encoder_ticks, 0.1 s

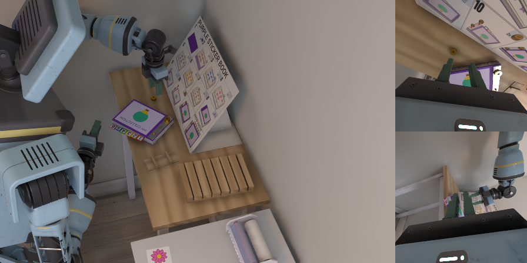R joints 16 12 -54 118 -31 -14 125, 341 108 889, 67 74 3, 5 -8 100, 12. L joints 108 25 -91 72 -94 85 46, 600 161 899, 0 1 -100, -2 -100 -1, 38. Torso joints 433. Base. Camera -68 -1040 2154, 40 55 -73, 83 -55 4
2226,2183,1432,3395,1699,1883,3474,12,3278,2328,1011,2862,977,3017,2575,38,433,0,0,2048

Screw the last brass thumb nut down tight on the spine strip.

2225,2183,1432,3396,1699,1883,3474,12,3261,2348,1010,2852,968,3003,2661,38,433,0,0,2048
